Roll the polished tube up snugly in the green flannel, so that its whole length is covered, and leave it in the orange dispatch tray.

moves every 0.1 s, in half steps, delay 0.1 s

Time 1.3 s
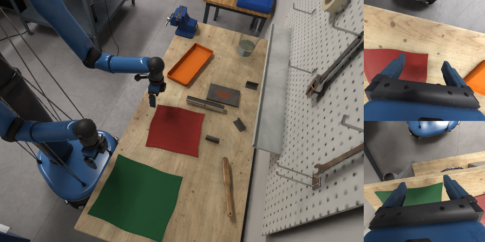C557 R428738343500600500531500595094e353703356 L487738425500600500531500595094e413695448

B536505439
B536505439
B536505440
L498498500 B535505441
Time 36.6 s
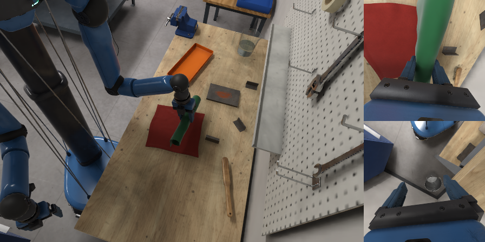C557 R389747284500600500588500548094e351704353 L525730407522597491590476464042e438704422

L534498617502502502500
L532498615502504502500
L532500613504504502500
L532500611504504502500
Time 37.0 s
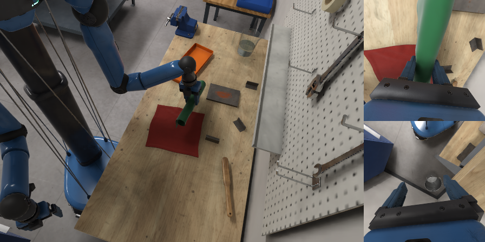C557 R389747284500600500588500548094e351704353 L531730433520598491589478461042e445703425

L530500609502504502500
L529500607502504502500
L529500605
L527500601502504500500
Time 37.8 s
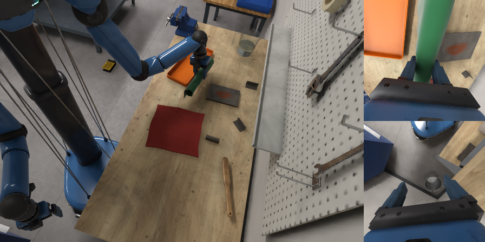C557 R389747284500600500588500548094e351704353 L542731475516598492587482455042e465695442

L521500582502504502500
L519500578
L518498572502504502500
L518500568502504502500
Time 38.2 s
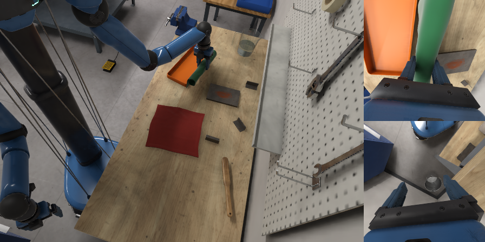C557 R389747284500600500588500548094e351704353 L547732494513599492586485452042e473688453

L516500564502504502500
L513500553502504500500
L507498531502502500500
L501496508
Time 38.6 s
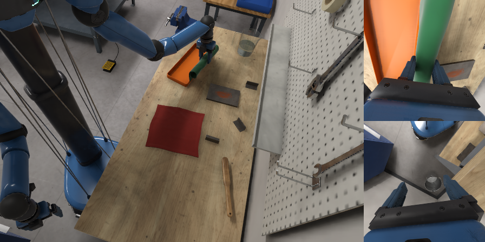C557 R389747284500600499588500548094e351704353 L549733504512599492585486450042e479682460

hold
hold
hold
hold
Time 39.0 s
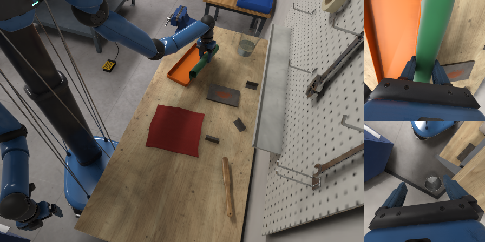C557 R389747284500600500588500548094e351704353 L549733504512599493585486450042e479682460

hold
hold
hold
hold
L490522505509500513500
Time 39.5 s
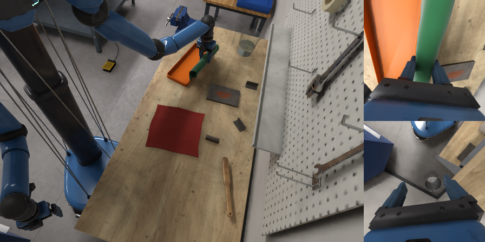C557 R389747284500600499588500548094e351704353 L549733504512599493585486450042e479682460

L477546514516500526500
L466550519516500528500
L457542526516500524500
L451534530512502519500
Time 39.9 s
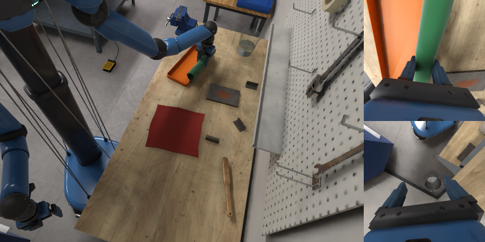C557 R389747284500600500588500548094e351704353 L543742507494600503586506449042e481680459

L447528531511500515500
L449522530507500511500
L453518526505500509500
L466512521
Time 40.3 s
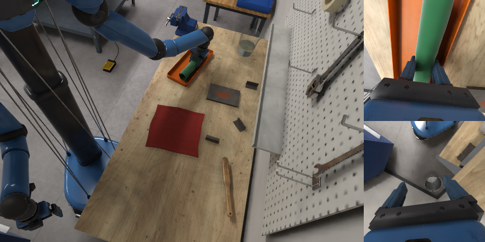C557 R389747284500600499588500548094e351704353 L532749514483598509584519450042e478682460

L477508514502500502514
L487504507
L496500500500500500500
hold
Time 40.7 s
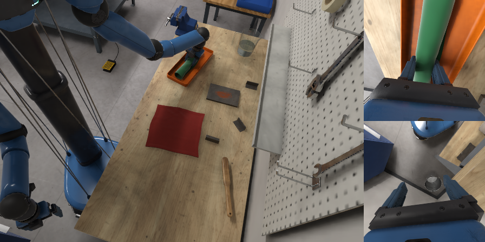C557 R389747284500600499588500548094e351704353 L528751516482598511584521450042e477683460

hold
L500500500
hold
hold
hold
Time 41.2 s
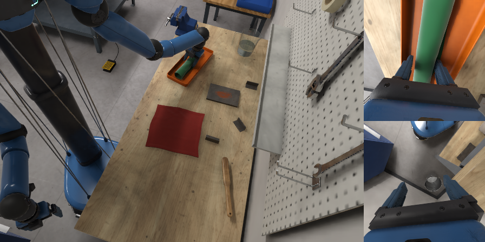C557 R389747284500600499588500548094e351704353 L528751516482598511584521450056e477683460

hold
L502486498
L504468496498500498500
L509444495495500488500
L509424495490500479538
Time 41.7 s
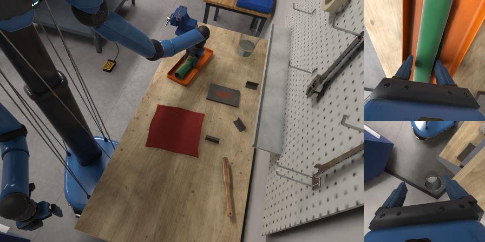C557 R389747284500600499588500548094e351704353 L529746516484598510584519450056e475684459

L502414498486500475500
L494416501486500473500
L491430505486500473500
L491448505486502477500
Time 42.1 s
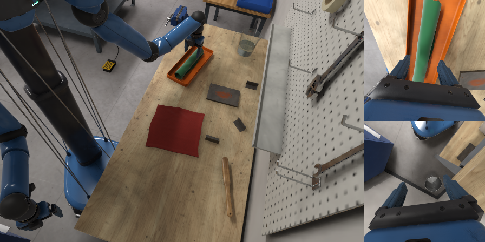C557 R389747284500600499588500548094e351704353 L529728515504600501586497449085e469687461

L496472504491502485500
L500492500
hold
hold
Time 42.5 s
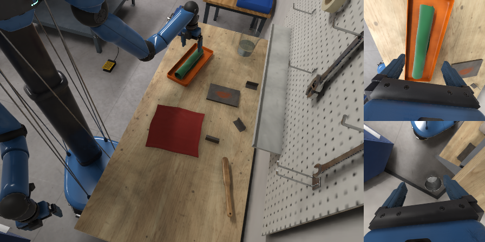C557 R389747284500600499588500548094e351704353 L528723516513599496585487449094e468687462

hold
hold
hold
L500498502
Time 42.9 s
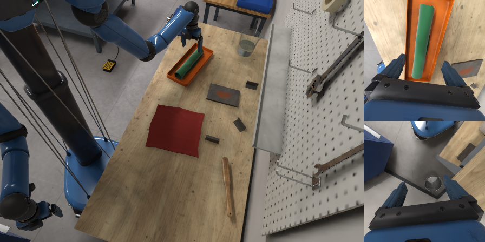C557 R389747284500600500588500548094e351704353 L528723516513599496585487449094e468687462

hold
hold
hold
hold
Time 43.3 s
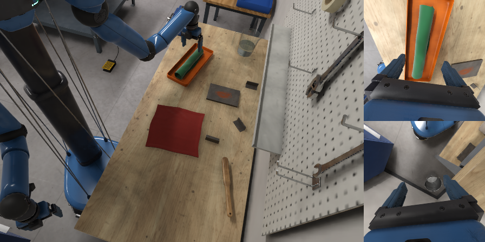C557 R389747284500600500588500548094e351704353 L528723516513599496585487449094e468687462

hold
hold
hold
hold
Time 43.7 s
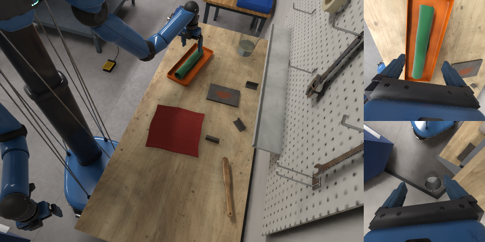C557 R389747284500600500588500548094e351704353 L528723516513599496585487449094e468687462

hold
hold
hold
hold
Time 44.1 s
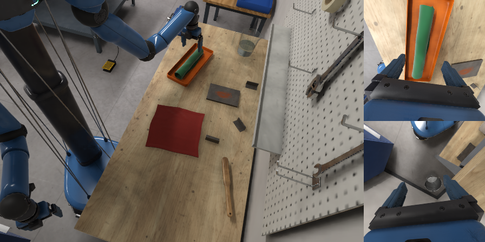C557 R389747284500600499588500548094e351704353 L528723516513599496585487449094e468687462

done
